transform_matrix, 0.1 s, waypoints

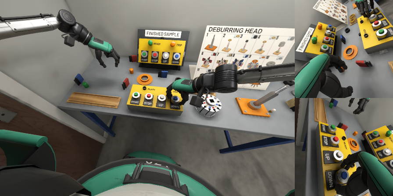R 398 -75 75, 0 1 -100, 61 80 1, 45, tips 15 17 124, 24 77 126, 7 77 125, -10 41 65, -21 39 59. L 538 283 134, -1 1 -100, -37 93 1, 46, tips 15 -16 124, 24 -77 126, 6 -77 126, -10 -40 66, -21 -39 60. Base. Head 9 49. Camera 121 12 464, 56 10 -82, 15 -99 -2
right matrix: -0.796 0.605 0.001 0.398 0.605 0.796 0.006 -0.075 0.003 0.006 -1.000 0.075; gripper: 0.045; thumb: 0.015 0.017 0.124; index: 0.024 0.077 0.126; middle: 0.007 0.077 0.125; ring: -0.010 0.041 0.065; little: -0.021 0.039 0.059
left matrix: -0.930 -0.367 -0.006 0.538 -0.367 0.930 0.005 0.283 0.004 0.007 -1.000 0.134; gripper: 0.046; thumb: 0.015 -0.016 0.124; index: 0.024 -0.077 0.126; middle: 0.006 -0.077 0.126; ring: -0.010 -0.040 0.066; little: -0.021 -0.039 0.060
base: 0.000 0.000 0.000
head: 0.149 0.859

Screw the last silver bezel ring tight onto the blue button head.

right matrix: -0.857 0.515 -0.001 0.400 0.515 0.857 0.007 -0.076 0.004 0.006 -1.000 0.075; ring: -0.010 0.040 0.066; little: -0.022 0.040 0.058
left matrix: -0.932 -0.362 -0.008 0.539 -0.362 0.932 0.001 0.282 0.007 0.004 -1.000 0.133; thumb: 0.016 -0.016 0.124; index: 0.024 -0.078 0.126; little: -0.021 -0.039 0.059
base: 0.000 -0.001 0.000
head: 0.148 0.857
